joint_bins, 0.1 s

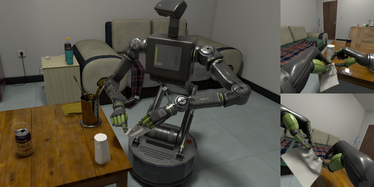R joints 19 26 -36 102 6 -21 45, 555 -49 664, 52 53 -67, 74 11 66, 9, tips 15 30 124, 15 65 126, 6 43 74, -10 41 66, -21 39 60. L joints 63 44 -87 108 11 -23 103, 517 13 700, 14 -70 -70, -93 15 -34, 0, tips 14 -40 125, 16 -52 126, 7 -45 64, -11 -42 57, -22 -41 52. Torso joints 194. Camera 1427 360 1323, -84 -33 -43, -39 92 5

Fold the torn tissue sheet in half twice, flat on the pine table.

133 129 123 133 132 114 127 24 128 128 128 128 128 128 128 128 128 128 128 128 128 128 128 127 133 128 132 128 130 127 1 128 128 128 128 128 128 128 128 128 128 128 128 128 128 128 128
